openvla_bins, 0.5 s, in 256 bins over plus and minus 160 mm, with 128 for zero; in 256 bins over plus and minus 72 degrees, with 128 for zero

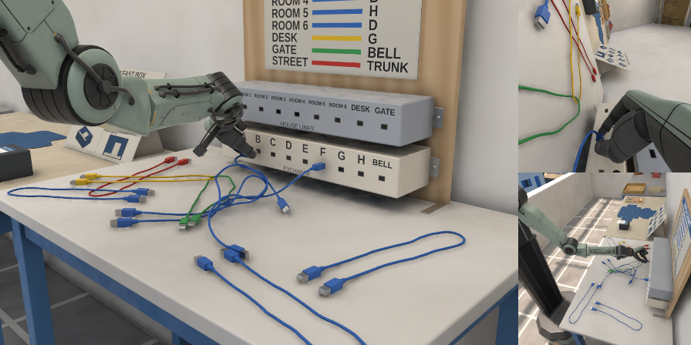R -34 -51 1238, 53 53 67, -56 -38 74, 4, tips 17 37 149, 23 65 151, 8 54 76, -14 51 68. Base. Camera 366, -2 -96 -27

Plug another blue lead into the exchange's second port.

134 127 134 128 128 128 0 128 128 128 128 128 128 128 128 128 128 128 128 128 128 128
